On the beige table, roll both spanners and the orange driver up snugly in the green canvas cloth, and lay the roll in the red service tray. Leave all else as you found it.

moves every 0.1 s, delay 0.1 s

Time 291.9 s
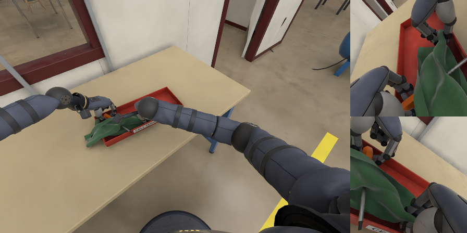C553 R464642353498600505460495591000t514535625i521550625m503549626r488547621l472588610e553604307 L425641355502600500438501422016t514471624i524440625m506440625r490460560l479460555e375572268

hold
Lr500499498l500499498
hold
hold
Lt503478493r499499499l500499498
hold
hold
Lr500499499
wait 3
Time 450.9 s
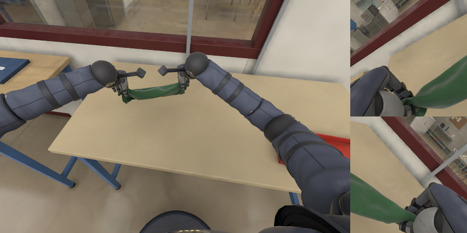C553 R506616380498599510483489598000t515534626i520550625m504549626r488547622l472590609e576596309 L447616370498599510516510402001t514466625i519450625m504450626r487453622l472451609e391568287

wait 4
B500500498
B500500496
B500500494
B500500492
B500500490
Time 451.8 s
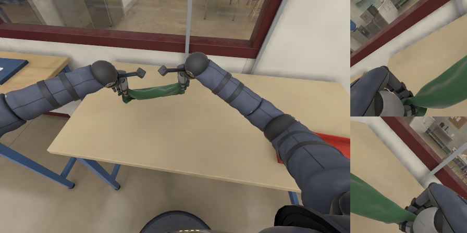C553 R506616380498599510483489598000t515534626i520550625m504549626r488547622l472590609e576596309 L447616370498599510516510402001t514466625i519450625m504450626r487453622l472451609e391568287

B500500488
B500500487
B500500486
B500500485
B500500484
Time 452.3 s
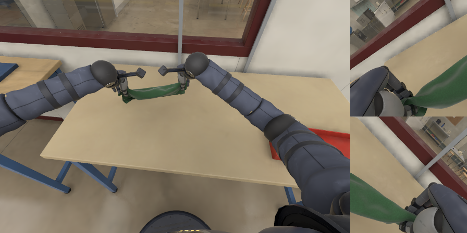C553 R506616380498599510483489598000t515534626i520550625m504549626r488547622l472590609e576596309 L447616370498599510516510402001t514466625i519450625m504450626r487453622l472451609e391568287

B500500483
B500500483
B500500482
B500500482
B500500482
